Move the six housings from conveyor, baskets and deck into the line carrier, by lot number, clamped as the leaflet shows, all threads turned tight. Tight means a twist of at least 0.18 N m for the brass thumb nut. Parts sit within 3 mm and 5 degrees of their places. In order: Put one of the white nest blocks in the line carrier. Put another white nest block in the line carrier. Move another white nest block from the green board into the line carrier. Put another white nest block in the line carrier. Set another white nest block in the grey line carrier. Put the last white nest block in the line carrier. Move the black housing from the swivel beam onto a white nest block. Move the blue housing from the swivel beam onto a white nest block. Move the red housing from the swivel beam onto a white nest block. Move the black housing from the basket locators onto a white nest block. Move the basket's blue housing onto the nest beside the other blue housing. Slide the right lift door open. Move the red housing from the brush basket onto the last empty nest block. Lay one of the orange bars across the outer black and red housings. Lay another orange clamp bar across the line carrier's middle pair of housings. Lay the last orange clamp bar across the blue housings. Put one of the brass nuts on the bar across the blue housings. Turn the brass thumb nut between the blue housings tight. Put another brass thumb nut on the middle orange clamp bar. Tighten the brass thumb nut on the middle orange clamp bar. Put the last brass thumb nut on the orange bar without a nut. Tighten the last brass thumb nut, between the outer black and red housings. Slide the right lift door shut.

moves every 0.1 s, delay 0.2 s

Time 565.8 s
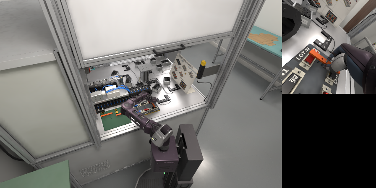C543 R531798532499600508593498535003t513528604i513549605m506538553r491535547l482535543e471742465

R501503499
hold
hold
hold
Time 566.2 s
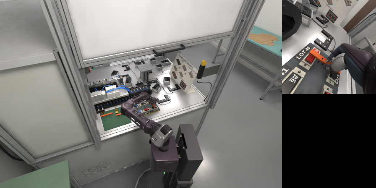C543 R531799532499600508593498535003t513528604i513549605m506538553r491535547l482535543e471743465

Rt501508498i501492498
Rt501500500i500499500
Rt500498500i500502500
Rt500496500i500504500
Rt500493500i500508500m500500502r500500501l500500501
Ri500507500m500499505r500498503l501498504
Rt500496500m500499504r500499505l500499503
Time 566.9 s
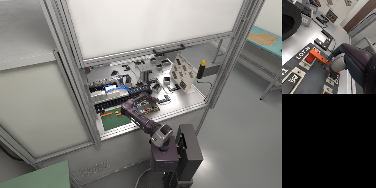C543 R531799532499600508593498535008t513525604i513552606m506538553r491535547l482535543e471743465

Rm500499506l501498505
Rm499500505r500500502
Rr500500502
R500494499
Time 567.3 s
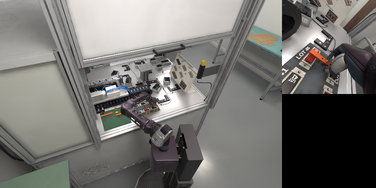C543 R531799532499600508593498535015t513520604i513559606m506537559r491534552l482534547e471743465

R500483499m500500501r500500502l500500501
R496472498500498500500l500500501e498483495
R490464496500496500500r500500502
R478465493500491500500m500500501
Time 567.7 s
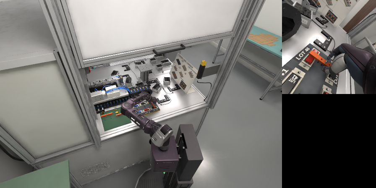C543 R531796532499600508593498535015t513520604i513559606m505537561r491534553l482533549e471742465

R465475489499486499500
R455483487499482499500
R452487486499481499500e483487466
R452489486499481499500e486486467
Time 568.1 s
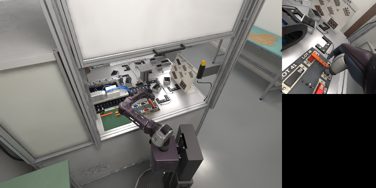C543 R523784530499600508589498546015t513520604i513559606m505537562r491534555l482533550e467734457

R452490487499481499500e489487469
R451492486499481500500e491489470
R452494486499481500500e492491470
R452496486500480499500e494493474
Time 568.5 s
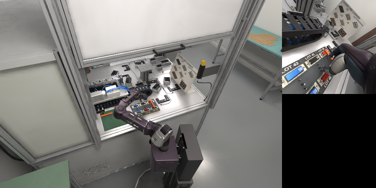C543 R500779524499600506571497571015t513520604i513559606m505537562r491534555l482533550e459727440

R452498487500481499500e495494475
R452499487499481500500
R453500487499481500500
R452499486499480500500
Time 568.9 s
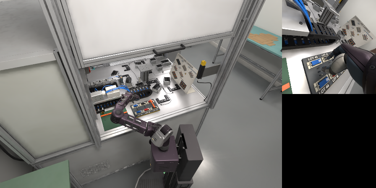C543 R480778519499600505549497587015t513520604i513559606m505537562r491534555l482533550e457725430

R452499486499481500500
R452501486499481500500e500496487
R452505486500481499500e500497490
R453510486500481499500e499501493
